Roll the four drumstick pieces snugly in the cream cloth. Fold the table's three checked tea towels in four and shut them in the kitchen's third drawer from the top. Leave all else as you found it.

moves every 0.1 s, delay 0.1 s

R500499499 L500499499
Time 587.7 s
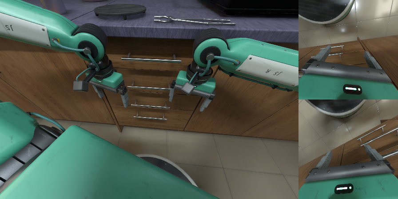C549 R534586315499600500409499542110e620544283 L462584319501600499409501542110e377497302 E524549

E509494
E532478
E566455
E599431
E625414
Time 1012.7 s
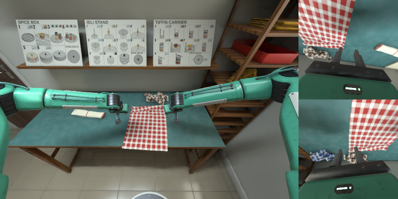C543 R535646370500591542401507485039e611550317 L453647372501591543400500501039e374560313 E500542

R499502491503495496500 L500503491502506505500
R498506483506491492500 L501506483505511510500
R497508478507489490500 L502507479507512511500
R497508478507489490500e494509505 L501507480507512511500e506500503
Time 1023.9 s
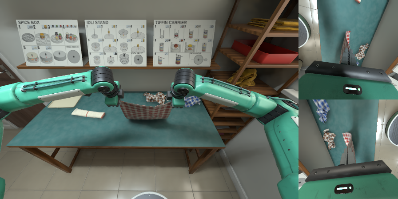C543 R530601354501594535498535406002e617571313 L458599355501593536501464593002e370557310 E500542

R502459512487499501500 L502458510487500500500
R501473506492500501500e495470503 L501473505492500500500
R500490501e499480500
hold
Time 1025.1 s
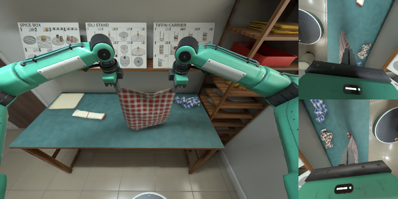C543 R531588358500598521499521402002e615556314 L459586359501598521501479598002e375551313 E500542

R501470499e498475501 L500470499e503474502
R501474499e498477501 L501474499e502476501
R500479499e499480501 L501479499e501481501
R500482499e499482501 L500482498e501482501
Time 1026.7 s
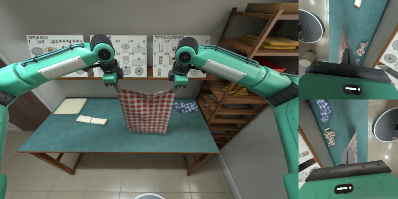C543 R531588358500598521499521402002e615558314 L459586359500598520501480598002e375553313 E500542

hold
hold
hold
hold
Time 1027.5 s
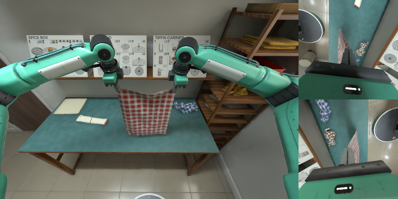C543 R531588358500598521499521402002e615558314 L459586359500598520501480598002e375553313 E500542

hold
hold
hold
hold
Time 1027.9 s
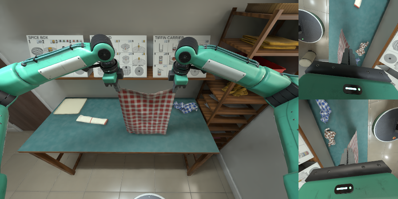C543 R531588358500598521499521402002e615558314 L459586359500598520501480598002e375553313 E500542

hold
hold
hold
hold
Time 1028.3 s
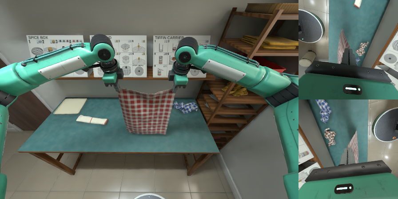C543 R531588358500598521499521402002e615558314 L459586359500598520501480598002e375553313 E500542

hold
hold
hold
hold
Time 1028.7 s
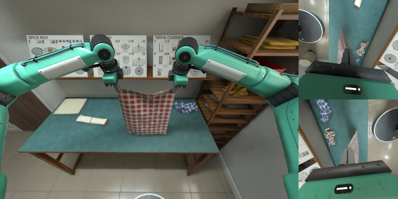C543 R531588358500598521499521402002e615558314 L459586359500598520501480598002e375553313 E500542

hold
hold
hold
hold
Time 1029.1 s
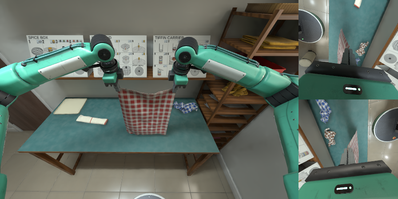C543 R531588358500598521499521402002e615558314 L459586359500598520501480598002e375553313 E500542

hold
hold
hold
hold
R504499506497494499500 L508499492498494500500
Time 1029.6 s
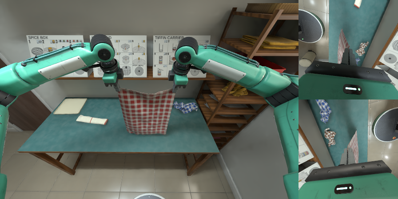C543 R531588358500598521499521402002e615558314 L459586359500598520501480598002e375553313 E500542

R508498513495488499500 L515499485496488499500
R511498518495486499500 L520499483495486499500
R512498518495486498500 L520499483494486498500
R510498517495486498500 L519498482494486498500
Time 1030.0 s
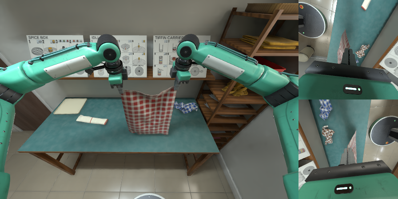C543 R535588366499599512520512403002e614558315 L467586352499599512480488597002e380552316 E500542

R509498516495486498500 L518498482494485498500
R509498516495486498500e494491503 L518499482494485498500
R510498517495486498500e493485503 L518499483494486498500e514494507
R510497517495486499500e491488504 L518499483495486499500e511488505
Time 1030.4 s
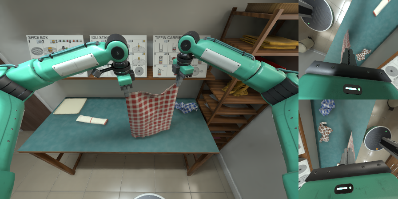C543 R539587373499600505538504408002e612554316 L473585346499600505462495592002e386550320 E500542

R509497517495485499500 L520498482495486499500e513485505
R508499516497484499500 L528501482497484499500e519487508
R507502516499482499500 L536502483498482499500
R507503516501481499500 L541503483499481499500
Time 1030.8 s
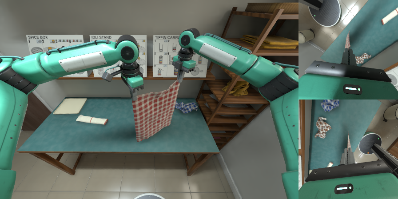C543 R543587380500600499559499419002e609553318 L485586339499600500441499581002e395544323 E500542

R508502516501481500500 L541503483500481499500
R507502516501481500500 L541503483500481500500
R506501515501481500500 L540503483500481500500
R505502515500481500500 L540503483500481499500e538492508
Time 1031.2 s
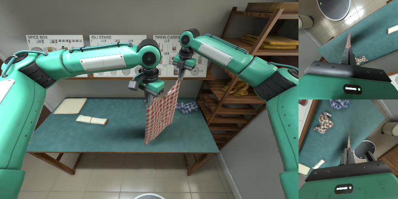C543 R546589387500600500579500438002e606554319 L502588332499600500421499562002e410542328 E500542

R505502515500481500500 L540503484500481499500e539494507
R504503511501482499500 L540504488500482499500e539497506
R502504507501483499500 L541505492500483499500e540500505
R501505505500484500500 L542505494500484499500e541499503
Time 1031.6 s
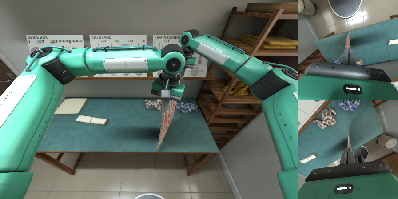C543 R548591393501600500592499461002e604554320 L519590327499600500408499539002e427539330 E500542

R501505504500484500500 L541505494500484500500
R501505504501483500500 L541506494500483500500
R501505504501483500500 L541506494500483499500
R501505503500484500500 L541506494501484499500
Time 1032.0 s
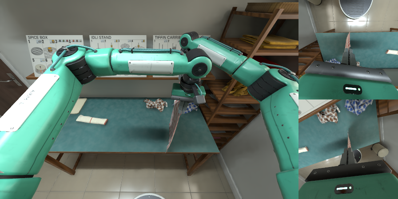C543 R548593395500600500599500485002e603555321 L537593325499600499401499515002e445539330 E500542

R500505503500485500500 L538505494501485499500
R499503502500490500500 L523502495500490499500
L507500497
hold
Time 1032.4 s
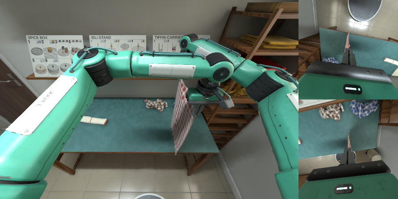C543 R549595397500600500600500499002e601556321 L548594323499600499400499501002e455540328 E500542

R497498498
hold
hold
hold
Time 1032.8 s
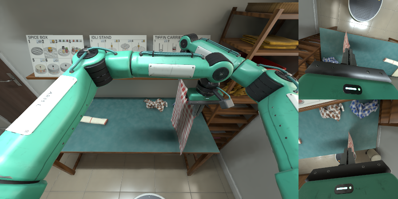C543 R549595396500600500600500499002e602556321 L548594323500600499400500501002e455540328 E500542

R499498498
L498499499
hold
hold
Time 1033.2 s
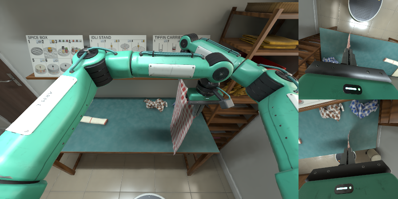C543 R549595396500600500600500499002e602556321 L548594323500600499400500501002e455540328 E500542

hold
hold
hold
hold
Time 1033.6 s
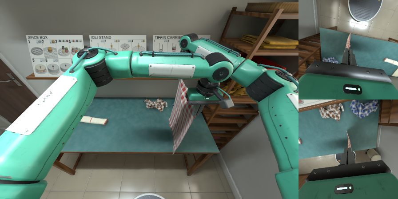C543 R549595396500600500600500499002e602556321 L548594323500600499400500501002e455540328 E500542

hold
hold
hold
hold
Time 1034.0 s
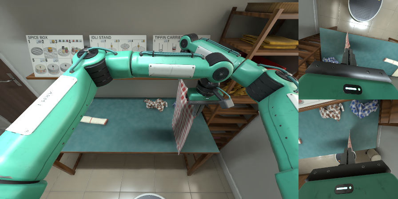C543 R549595396500600500600500499002e602556321 L548594323500600499400500501002e455540328 E500542

hold
hold
hold
hold
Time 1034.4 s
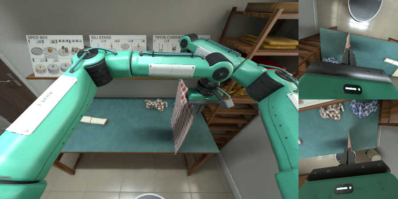C543 R549595396500600500600500499002e602556321 L548594323500600499400500501002e455540328 E500542

hold
hold
hold
hold
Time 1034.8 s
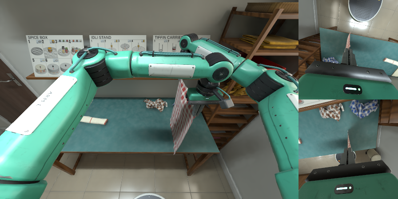C543 R549595396500600500600500499002e602556321 L548594323500600499400500501002e455540328 E500542

hold
hold
hold
hold
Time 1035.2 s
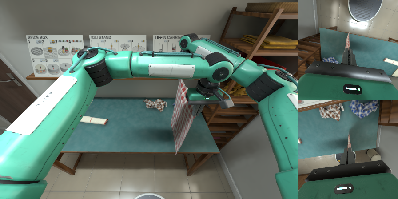C543 R549595396500600500600500499002e602556321 L548594323500600499400500501002e455540328 E500542

hold
hold
hold
hold
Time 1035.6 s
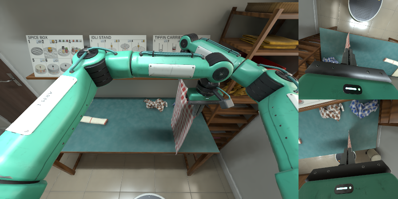C543 R549595396500600500600500499002e602556321 L548594323500600499400500501002e455540328 E500542

hold
hold
hold
hold
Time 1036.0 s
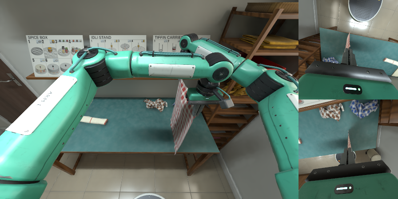C543 R549595396500600500600500499002e602556321 L548594323500600499400500501002e455540328 E500542

R489505497e493500503 L489505497
R479510496 L479511496e482503504
R473513496 L474513497
R473513496 L473512497
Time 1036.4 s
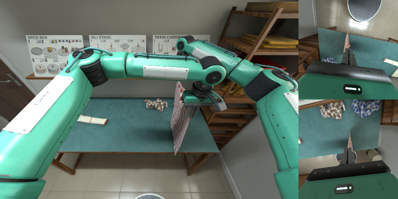C543 R542599396500600500600500499002e599557323 L541598323500600500400500501002e448540330 E500542

R476513496 L475514496
R477513496 L477514496
R477515496 L477515497
R476517498 L476517498
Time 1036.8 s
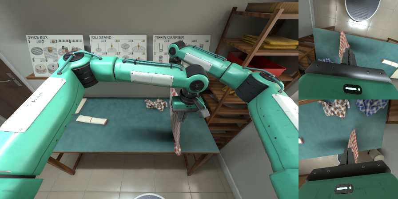C543 R532605395500600500600500499002e594560325 L532604322500600499400500501002e439544331 E500542

R476518499 L476518498
R476518499 L476518499
R477518499 L476518499
R477518498 L477518499e478508500
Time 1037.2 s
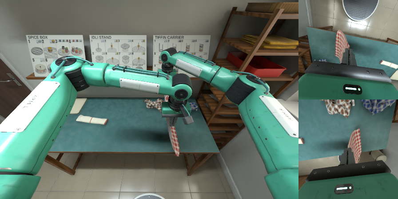C543 R522614395500600500600500499002e587564327 L521613322500600499400500501002e430549332 E500542

R477518498 L477518498
R477517499 L477517498
R477518499 L477518499
R477518499e477508504 L477518500
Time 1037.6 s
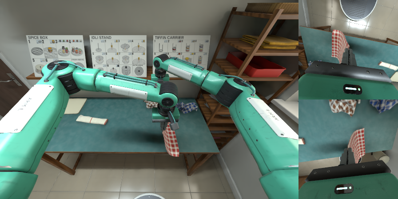C543 R512623395500600500600500499002e580569329 L512622322500600499400500501002e421552332 E500542

R477518499e476506504 L477519499501500501500
R477517498 L476518498
R476518498 L476518498500500501500
R475520499501500502500 L475520499500500502500
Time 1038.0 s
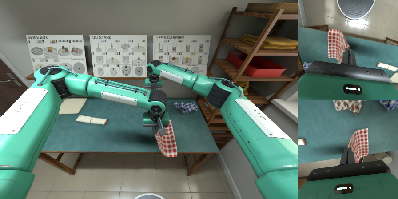C543 R504629395500600500600500499002e571572330 L503629322499600500400499501002e412556330 E500542

R474520499501500503500 L474521500500499503500
R475520499500500503500 L474520499500499503500e480508495
R474520498500500502500 L474520498500500502500e480507494
R474520498501500502500 L474520499500500502500e482507494
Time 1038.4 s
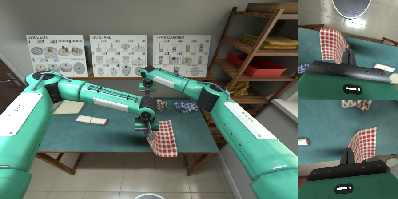C543 R493638395496600500600504499002e562577330 L492637322496600500400496501002e404559328 E500542

R474519499501500503500 L474520499500500503500
R475520499 L475520499500500503500
R475521499500500503500 L475521499500500503500
R476518499 L476519499
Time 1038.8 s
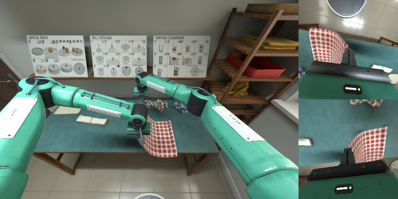C543 R481648395493600500600507499002e551582329 L481647322492600499400492501002e397564326 E500542

R486510499 L485511498
R496503498 L495503498500500501500
hold
hold
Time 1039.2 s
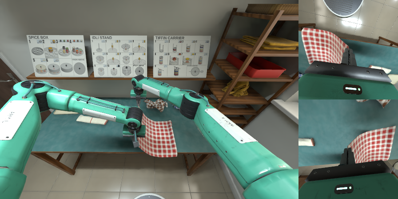C543 R478651395492600500600508499002e546584328 L477650322491600499400491501002e394566324 E500542

R502498498500499501500
hold
R500499498
hold
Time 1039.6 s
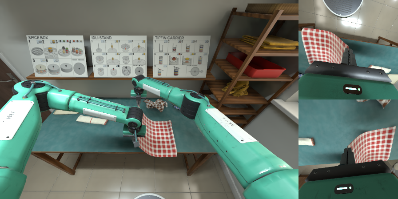C543 R478651395492600500600508499002e547584328 L477650322491600499400491501002e394565324 E500542

hold
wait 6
Re496499500 Le501499500
R501498499
Re497501500 Le500501500
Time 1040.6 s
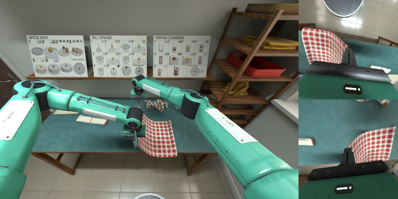C543 R478651395492600500600508499002e547583328 L477650322491600499400491501002e395565324 E500542

R501498498e497504500 Le499503500
Re498506501 Le499504499
R501498498e498506501 L501498499e498505499
Re499508501 Le498507499
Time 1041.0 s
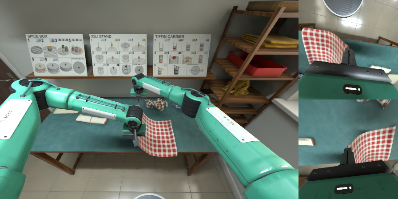C543 R478647395492600500600508499002e548581329 L477646322491600499400491501002e394562324 E500542

Re499508501 Le498507499
Re499510501 Le498508499
Re499510501 Le498508498
Re499511501 Le497509498
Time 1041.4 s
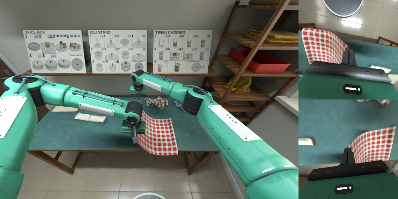C543 R478641395492600500600508499002e549578329 L477640322491600499400491501002e393559324 E500542

Re498511501 Le497510498
Re498511501 Le498510498
R501498498e498511501 Le498510498
Re497512501 Le498510498
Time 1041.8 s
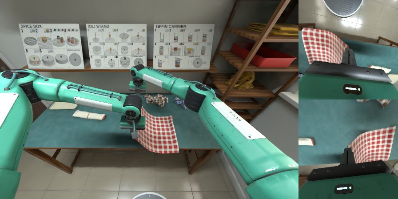C543 R478631395492600500600508499002e550574330 L477630322491600500400491501002e392554323 E500542

Re497511501 Le498510498
Re496510500 Le498510498
Re496509500 Le499509498
R500499498e496507500 Le499507498
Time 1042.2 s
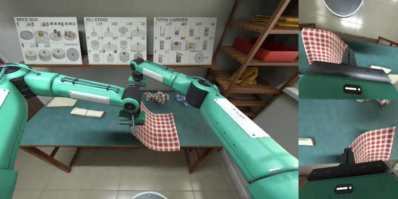C543 R478623395492600500600508499002e550569331 L477622322491600500400491501002e391549322 E500542

R501500498e497506500 L501500498
Re496506500
L501500499
hold
